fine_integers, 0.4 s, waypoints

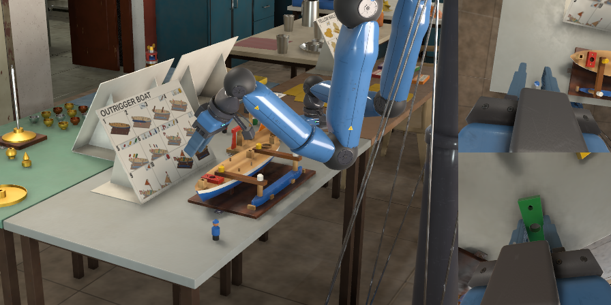R 433 -344 15, 0 0 -100, -53 -85 0, 31. L 410 420 263, 57 0 -82, 0 -100 -1, 30. Base. Camera -561 1890 901, 48 -81 -35, -86 -51 0
43268,-34402,1488,30175,-8735,63,3089,41043,41973,26274,-29906,85,-9405,3008,0,0,0

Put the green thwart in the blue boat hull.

44080,-30514,7144,30494,-7646,81,1969,41036,41987,26274,-29907,83,-9403,3008,17,2,-1
